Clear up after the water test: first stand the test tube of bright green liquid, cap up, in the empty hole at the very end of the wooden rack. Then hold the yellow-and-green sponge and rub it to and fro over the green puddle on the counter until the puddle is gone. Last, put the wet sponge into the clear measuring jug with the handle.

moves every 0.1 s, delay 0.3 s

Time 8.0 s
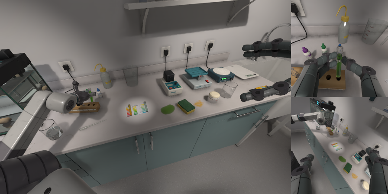C540 R559534318428545552539464585126t500425646i512574647m488574647e632574225 L405602391497548588600499503008t500513644i512487645m488487645e374602256

hold
L501498498
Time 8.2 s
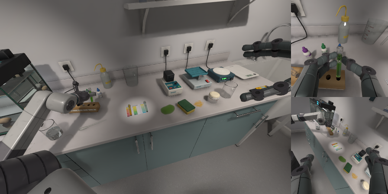C540 R559534318428545552539464585126t500425646i512574647m488574647e632574225 L405602391497548588600499503008t500513644i512487645m488487645e374602256

hold
hold
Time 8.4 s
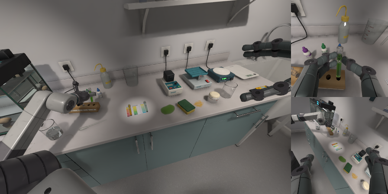C540 R559534318428545552539464585126t500425646i512574647m488574647e632574225 L405602391497548588600499503008t500513644i512487645m488487645e374602256

hold
L500505499498501500500
